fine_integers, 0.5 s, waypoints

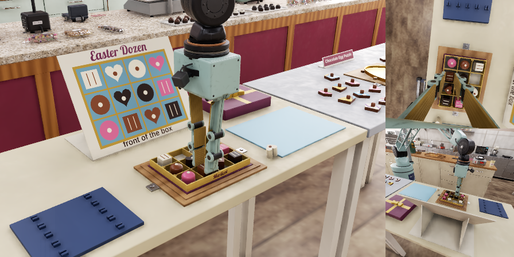R 945 -362 56, 0 0 -100, -1 -100 0, 29. Base. Camera 1464 247 503, -56 -71 -42, -78 62 0
94533,-36169,5553,-31402,88,-34,2893,0,0,0

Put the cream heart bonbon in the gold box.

90859,-35817,7984,-31380,499,434,3899,16,9,0
